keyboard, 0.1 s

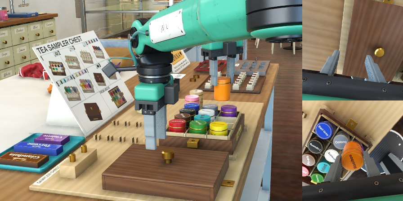R 192 290 1284, 1 100 0, 89 -1 45, 43. L 0 319 892, 0 100 0, 32 0 95, 55. Base. Camera 451, -1 26 97, 100 3 0

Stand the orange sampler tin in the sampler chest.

R> a3 f1 s23 x10
